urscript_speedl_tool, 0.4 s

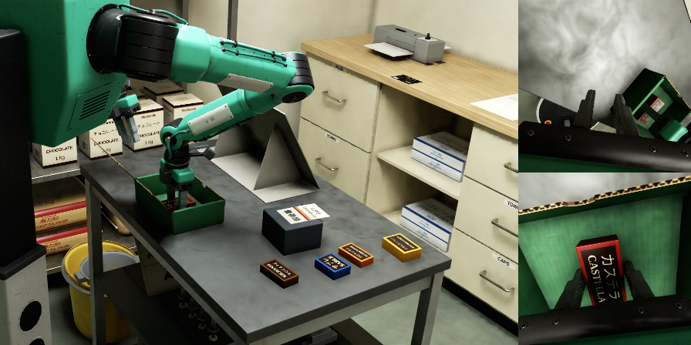R -170 902 1716, 0 100 0, 55 0 -83, 54. L -325 796 1910, 34 93 -15, 84 -38 -39, 26. Base. Camera 1763, 3 42 91, 100 -6 0

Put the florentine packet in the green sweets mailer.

speedl(in_tool([0.002, 0.001, -0.157, 0.00, 0.00, 0.00]), a=5) # right
rq_move(130) # right
speedl(in_tool([0.000, 0.000, 0.000, 0.00, 0.00, 0.00]), a=5) # left
rq_move(194) # left
set_base([0.000, 0.000, 0.000])
